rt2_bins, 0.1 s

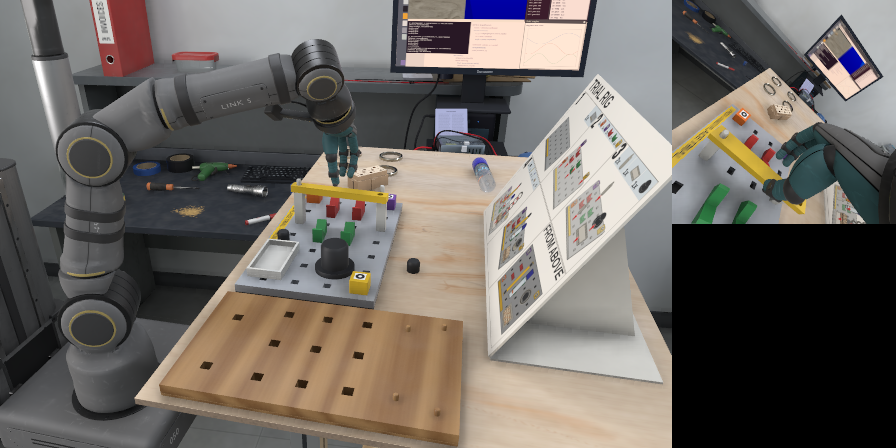R 390 227 114, 1 0 -100, 18 98 0, 29, tips 13 19 104, 18 60 105, 3 60 105. Base. Camera 576 -590 438, -21 87 -44, 97 23 -1

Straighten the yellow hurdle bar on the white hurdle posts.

0 128 128 123 128 128 128 166 128 128 128 128 128 128 128 128 128 128 128 128
